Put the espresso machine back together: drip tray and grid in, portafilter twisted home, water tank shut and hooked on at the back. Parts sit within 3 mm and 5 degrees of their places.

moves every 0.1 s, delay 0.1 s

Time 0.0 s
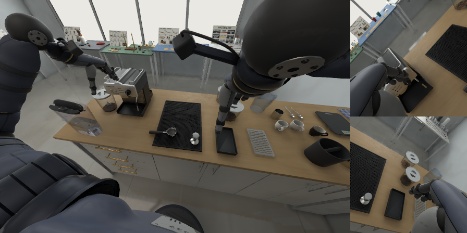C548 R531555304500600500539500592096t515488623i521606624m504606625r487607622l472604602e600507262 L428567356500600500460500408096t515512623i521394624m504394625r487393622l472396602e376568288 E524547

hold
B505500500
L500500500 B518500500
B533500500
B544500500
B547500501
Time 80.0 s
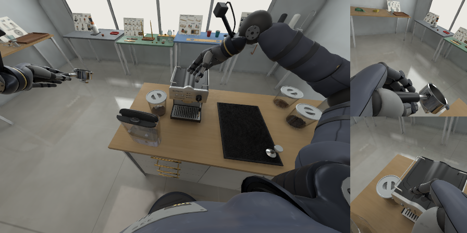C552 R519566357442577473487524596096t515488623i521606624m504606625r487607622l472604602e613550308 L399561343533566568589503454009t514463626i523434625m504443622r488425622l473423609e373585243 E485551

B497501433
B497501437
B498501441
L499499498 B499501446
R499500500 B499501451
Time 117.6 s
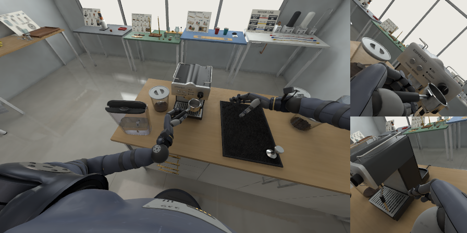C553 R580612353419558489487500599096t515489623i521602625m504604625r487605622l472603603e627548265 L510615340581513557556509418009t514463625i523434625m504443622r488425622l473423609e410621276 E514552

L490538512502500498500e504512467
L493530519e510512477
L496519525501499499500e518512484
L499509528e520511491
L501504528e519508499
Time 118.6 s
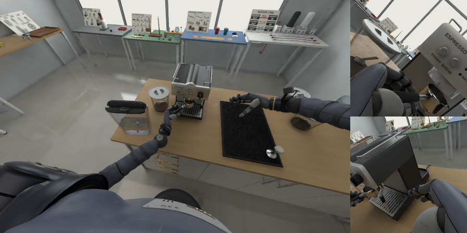C553 R580612353419558489487500599096t515489623i521602625m504604625r487605622l472603603e627548265 L508632365582508557556510418009t514463625i523434625m504443622r488425622l473423609e424630264 E514552

L502500518e517504503
L501499509e510502501
hold
L499499499
hold
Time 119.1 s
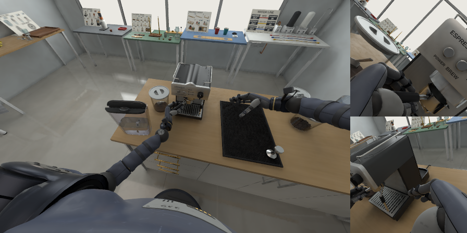C553 R580612353419558489487500599096t515489623i521602625m504604625r487605622l472603603e627548265 L509633372582508557557510418009t514463625i523434625m504443622r488425622l473423609e431631266 E514552

hold
hold
L501496501501501498500e505502497
L502493501e510503494
L502494500501501498500e510503494
L501494499e507502495
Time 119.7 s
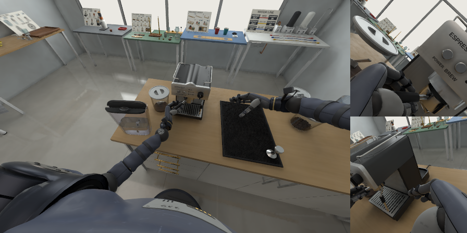C553 R580612353419558489487500599096t515489623i521602625m504604625r487605622l472603603e627548265 L509632372582506557556510418009t514463625i523434625m504443622r488425622l473423609e433632264 E514552

L501495499e506502495
L501495499e506502496
L500496499e503501498
L499496500
L498496501
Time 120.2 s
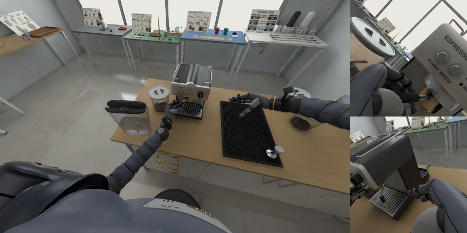C553 R580612353419558489487500599096t515489623i521602625m504604625r487605622l472603603e627548265 L510629372583505556556510418009t514463625i523434625m504443622r488425622l473423609e436633262 E514552

L498497501
L500498500
L502498500
L501497500500499500500
L500496501499500501500
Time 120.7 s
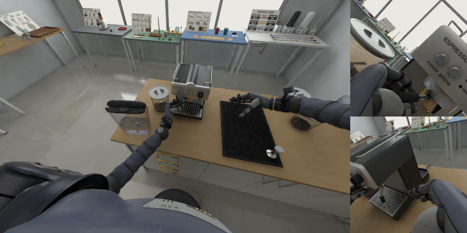C553 R580612353419558489487500599096t515489623i521602625m504604625r487605622l472603603e627548265 L509629373583505556556510417009t514463625i523434625m504443622r488425622l473423609e435633263 E514552

L500495501498500501500
L500494500497500501500e494498505
L499494500497500502500e495498504
L499494499497500502500e494498505
L500494499497500501500
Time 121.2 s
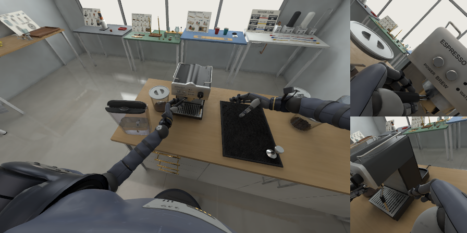C553 R580612353419558489487500599096t515489623i521602625m504604625r487605622l472603603e627548265 L509627373582510556555508417009t514463625i523434625m504443622r488425622l473423609e432632265 E514552

L500495499498500501500
L499495499498500501500
L499495499
hold
hold
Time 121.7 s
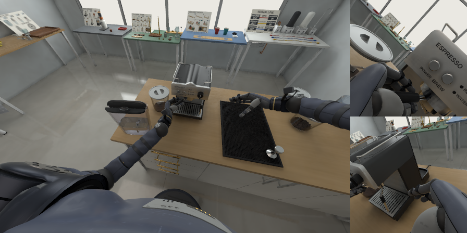C553 R580612353419558489487500599096t515489623i521602625m504604625r487605622l472603603e627548265 L509625372582514555555505417009t514463625i523434625m504443622r488425622l473423609e428630268 E514552

L501498498501497500500
L503498496501494500500
R500499499 L504498495500492500500
L504498495500491500500
L505498494501490500500
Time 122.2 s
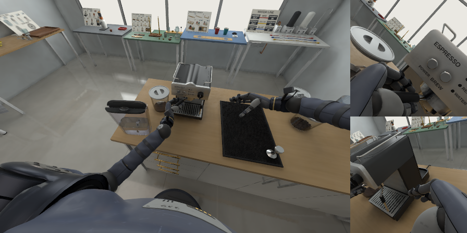C553 R580612353419558489487500599096t515489623i521602625m504604625r487605622l472603603e627548265 L510625371578515561561505421009t514463625i523434625m504443622r488425622l473423609e434632265 E514552

L506498494501489499500e527504488
L507498494500488499500
L507498494500487500500
L506498495501490500500
L504499497501494499500
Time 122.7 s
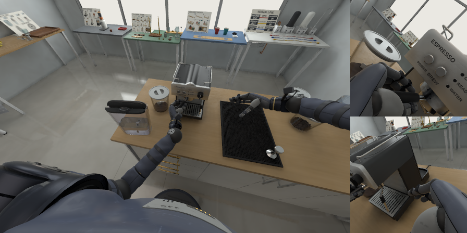C553 R580612353419558489487500599096t515489623i521602625m504604625r487605622l472603603e627548265 L512625369565515574575505434009t514463625i523434625m504443622r488425622l473423609e449634259 E514552

L502499498501495499500
L502499498501495500500
L502499498500496500500e505500503
L503498498500495500500e504499506
L505499497501491500500e510498508
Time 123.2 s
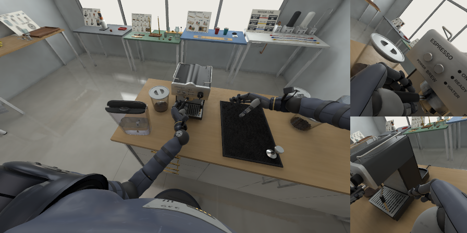C553 R579612353419558489487500599096t515489623i521602625m504604625r487605622l472603603e627548265 L514625368556515582582505443009t514463625i523434625m504443622r488425622l473423609e454634258 E514552

L507499496501488499500e515497510
L508499496500487499500e518496513
L509499497500487500500e519494514
L507500498500489500500e517494513
L505500498500492500500e513495510
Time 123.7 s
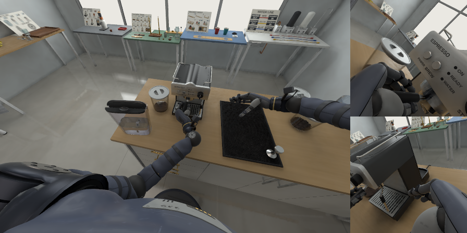C553 R579612353419558489487500599096t515489623i521602625m504604625r487605622l472603603e626548265 L517625367538515591592505461009t514463625i523434625m504443622r488425622l473423609e462632264 E514552

L502499499501495500500
hold
L500499500500500500500
L499499500
hold
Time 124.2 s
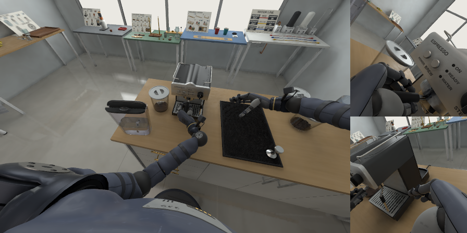C553 R580612353419558489487500599096t515489623i521602625m504604625r487605622l472603603e626548265 L519625367530514594595505469009t514463625i523434625m504443622r488425622l473423609e466631267 E514552

hold
hold
Lt498513500i500490500m500493499r500486500l503498501
Lt497521500i500488501
Lt497528500i499487501m501493499r500487500l502497500
L500501499t497530498i500487500m502493498l499495500
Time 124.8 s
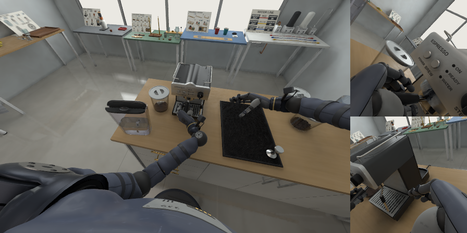C553 R580612353419558489487500599096t515489623i521602625m504604625r487605622l472603603e627548265 L519625367531514594595505468024t512472625i523428625m504438621r488414622l475421610e466631267 E514552

Lt497519497i500489499m501489501l499495500
Lt499506498i500493499m499486504l499496500
Lt500497500i499497500m499485504l499495499
L500500500t500495501m499487503l499494499
Lt500496500i499500500l499494499
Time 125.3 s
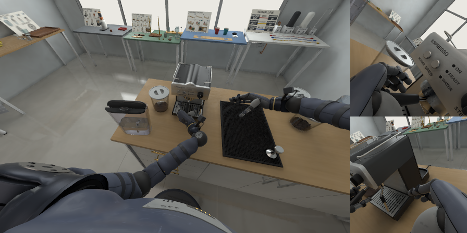C553 R580612353419558489487500599096t515489623i521602625m504604625r487605622l472603603e627548265 L519625367530514594595505469065t509497624i522413625m505421623r487409622l474414610e466631267 E514552

Ll499496499
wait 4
L499500500
hold
hold
hold
L498495494e494501502
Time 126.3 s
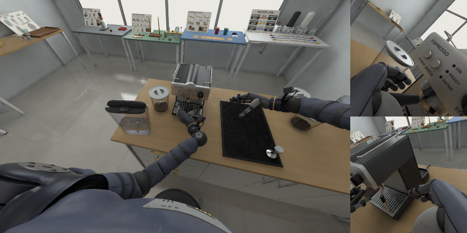C553 R580612353419558489487500599096t515489623i521602625m504604625r487605622l472603603e627548265 L519625367530514594595505469065t509493624i521413625m504414625r487409622l472407608e466631267 E514552

L497491488e488502504
L496490486e486502505
L496490486e487501506
L497488485e486500507
L497484484500501502500e486500508
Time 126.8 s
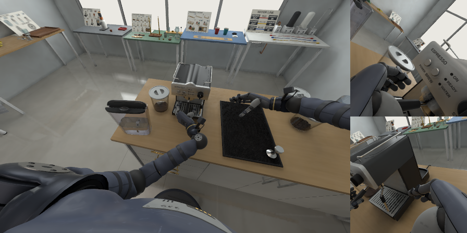C553 R580612353419558489487500599096t515489623i521602625m504604625r487605622l472603603e627548265 L517621361530514594595505469065t509493624i521413625m504414625r487409622l472407608e460631269 E514552

L496475486499504504500e485501505
L495465488498507507500e486500504
L495459492497510509500e487499507
L495458495497512511500e487497512
L495462499497513512500e485494520
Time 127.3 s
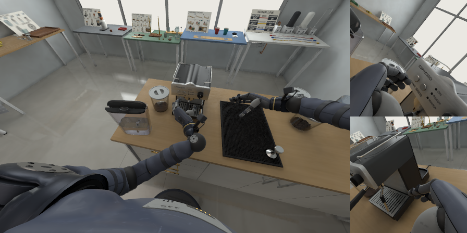C553 R580612353419558489487500599096t515489623i521602625m504604625r487605622l472603603e627548265 L515605354538521590590513459065t509493624i521413625m504414625r487409622l472407608e453631272 E514552

L494467503496513512500e480489532
L494470505496512512500e481486533
L495471505496513512500e486486528
L495472505496513512500e489486526
L495472504497513512500
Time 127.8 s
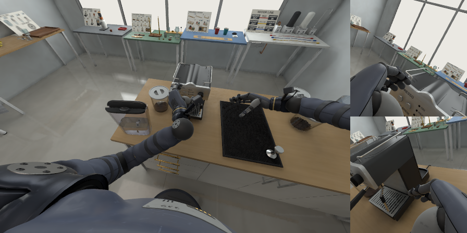C553 R580612353419558489487500599096t515489623i521602625m504604625r487605622l472603603e627548265 L513588354552538577572528437065t509493624i521413625m504413625r487409622l472407608e444626286 E514552

L494474504497513512500
L493478504496513513500
L492482504496513513500
R499499500500501501500 L491485504496513512500
R497492499499504504500 L490489503496513512500e479480519
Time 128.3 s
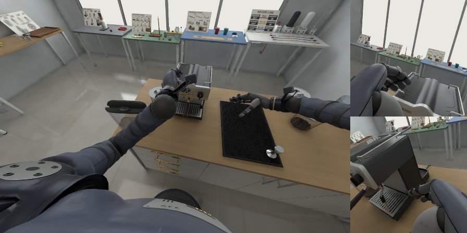C553 R580612353419558489487500599096t515489623i521602625m504604625r487605622l472603603e627548265 L510575356558556559546537420065t509493624i521413625m504413625r487409622l472407608e437617300 E514552

R494484499498508506500 L490492502496513512500
R491478498497511508500 L488495502496513512500
R490475497496512510500 L488497502496513512500
R490474498496513511500 L488498502496513512500
R490474498496513511500 L488498502496513512500
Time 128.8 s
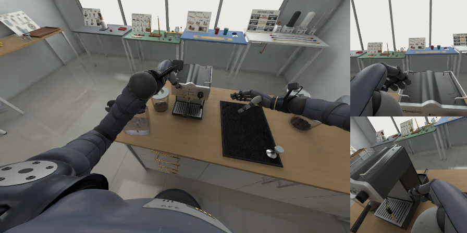C553 R576603353412547500502504600096t515489623i521602625m504604625r487605622l472603603e630545259 L504572357555573540516538409065t509493624i521413625m504413625r487409622l472407608e426606308 E514552

R489474498496513511500 L488498503497513512500
R489474498496513511500 L489499503496513512500
R489474498496513510500 L489498502496513512500
R489474498497513510500 L488498502496513512500
R489474498497513511500 L488499502496513512500
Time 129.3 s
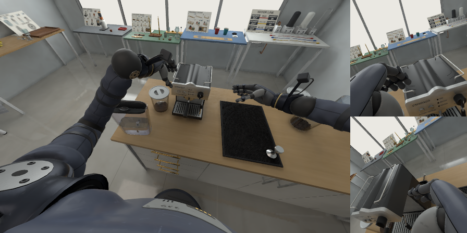C553 R570588352407529521526515595096t515489623i521602625m504604625r487605622l472603603e634542250 L497572357544587522484531406065t509493624i521413625m504413625r487409622l472407608e417597312 E514552

R488474498496513511500 L489499502496513512500
R488474498496512511500e504514490 L490498502496513512500
R487475498496512511500 L489499502496513513500
R488476497496512510500e502529495 L489499502497513513500e499490506
R490474498497513510500e500526500 L490499502497512512500e497482506
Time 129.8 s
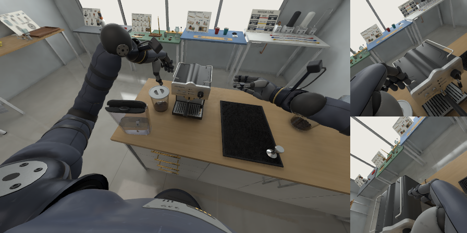C553 R563572352410513542544529585096t515489623i521602625m504604625r487605622l472603603e636548244 L490571358526597505455517412065t509493624i521413625m504413625r487409622l472407608e414587316 E514552

R492479498498511508500e499521502 L490499502496512512500
R493484499499507506500e497514506 L489499502496513512500
R497492500499503504500e499507503 L489499502496513512500e499481507
L490500502496512512500e495477506
R500499500 L492499501497510510500e494477504
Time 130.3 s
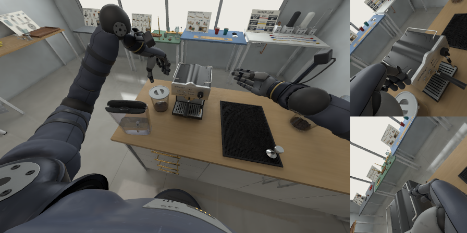C553 R560563352417504556553538576096t515489623i521602625m504604625r487605622l472603603e636558245 L484572358505600496435500424065t509493624i521413625m504413625r487409622l472407608e413578320 E514552

L495499500498507507500e494482502
L497499500499504503500e495490500
hold
hold
hold
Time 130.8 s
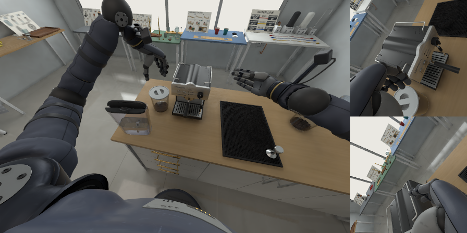C553 R560563352417504555552539576096t515489623i521602625m504604625r487605622l472603603e636559244 L480572359491599492426488434065t509493624i521413625m504413625r487409622l472407608e410570321 E514552

hold
hold
Lt505497501i500497500m500499501
Lt531482501i501484498m500491501r500496500l500499500
Lt554460490i503461487m500472501r499481497l498495498
Lt554439471i505455478m500451490r497469492l493483490
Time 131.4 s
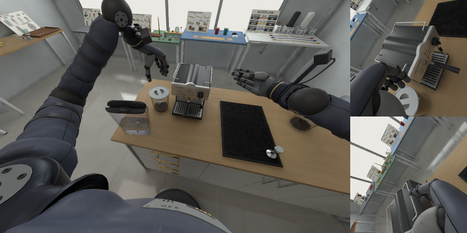C553 R560563352417504555552539576096t515489623i521602625m504604625r487605622l472603603e636559244 L480572359491599492426488434064t529484626i522402624m504407626r487406622l472407608e410570321 E514552

Lt525430456i504467479m500451481r495456479l490476483
Lt492439458i502484487m500465478r496467480l490477481
Lt483464474i501492492l494486487
Lt488487492i501495494m500492492r499493493
Lt493497501r500497497l499496496
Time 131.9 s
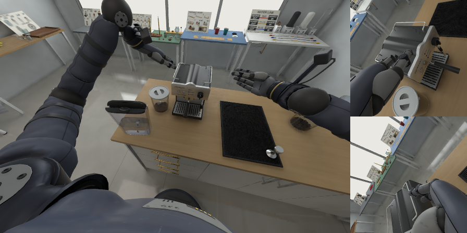C553 R560563352417504555552539576096t515489623i521602625m504604625r487605622l472603603e636559244 L480572359491599492426488434029t560398574i526359600m504349604r482358600l461382591e410570321 E514552

Rt505503501i500504498m500501500 Li500498498l499497496
Rt534524501i501512495m500508499r500503499l499501500 Ll499496495
Rt557554488i503529484m500522496r499512496l497505497 Lt499499499
Rt552579468i505537475m500539484r497528486l494509494 Lt501500499
Rt514586454i505530477m500537480r496529484l491515487
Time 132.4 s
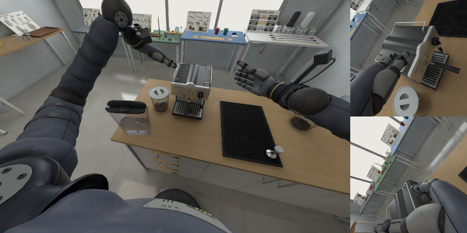C553 R560563352417504555552539576081t563525620i523620618m504621623r487613619l471605602e636559244 L480572359491599492426488434030t556396575i527356597m504346602r482355598l461379588e410570321 E514552

Rt484564462i503518483m501521486r496525481l491515485 Lt500500499
Ri501507492m501509492r498513488 Lt499500500
Rt489511493i501503496m500504495r499507493
Rt494504498l498505494
Rt496502500i500500499m500502498l499503496 B499500502
